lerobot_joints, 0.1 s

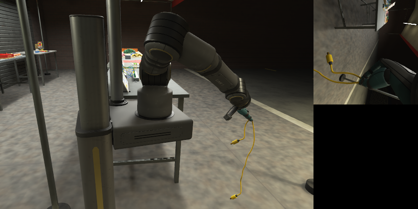R joints 109 63 74 137 -20 10 -126, 424 -93 914, 69 -18 -71, 25 97 0, 0, tips 13 35 104, 15 44 106, 5 38 52. Torso joints 575. Base. Camera -155 -687 1203, 29 91 -31, 95 -30 2
{"j1.pos": 109.4, "j2.pos": 62.9, "j3.pos": 74.0, "j4.pos": 137.4, "j5.pos": -20.2, "j6.pos": 9.6, "j7.pos": -125.7, "grip.pos": 0, "thumb_x.pos": 13.4, "thumb_y.pos": 35.5, "thumb_z.pos": 104.3, "index_x.pos": 14.5, "index_y.pos": 44.1, "index_z.pos": 105.7, "middle_x.pos": 5.5, "middle_y.pos": 37.7, "middle_z.pos": 52.5, "t1.pos": 575.0, "forward.pos": 0.0, "left.pos": 0.0, "turn_left.pos": 0.0}

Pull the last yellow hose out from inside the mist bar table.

{"j1.pos": 109.4, "j2.pos": 62.9, "j3.pos": 74.1, "j4.pos": 137.4, "j5.pos": -20.2, "j6.pos": 9.6, "j7.pos": -125.7, "grip.pos": 0, "thumb_x.pos": 14.3, "thumb_y.pos": 52.1, "thumb_z.pos": 97.2, "index_x.pos": 16.9, "index_y.pos": 26.6, "index_z.pos": 97.7, "middle_x.pos": 5.5, "middle_y.pos": 37.2, "middle_z.pos": 52.8, "t1.pos": 575.0, "forward.pos": 4.3, "left.pos": 0.0, "turn_left.pos": 0.1}
